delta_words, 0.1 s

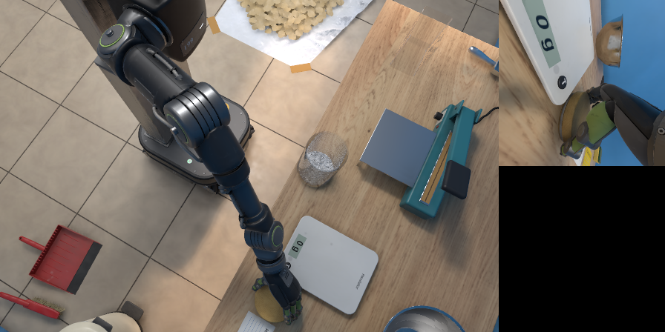R 72 956 -69, -34 77 -54, 84 0 -54, 83, tips 16 -7 111, 25 106 107, 7 102 114, -11 96 111, -29 94 93. Camera 981, 1 96 27, 100 -1 0

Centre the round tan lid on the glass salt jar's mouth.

R right 4 up 38 away 6 tipaway 0 close 3t500510501i500489505m500496501r500500500l500500500
